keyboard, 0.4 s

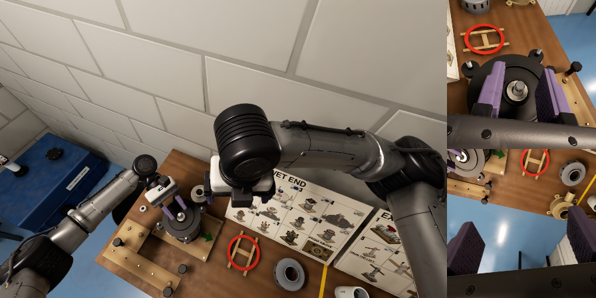R 28 387 149, 0 100 0, 100 0 2, 94. L -148 660 193, 62 41 -67, -74 0 -68, 37. Base. Camera 877, 0 84 54, 100 0 0

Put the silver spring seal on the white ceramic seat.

L> a48 r8 w66 i13 q1 j13 z3
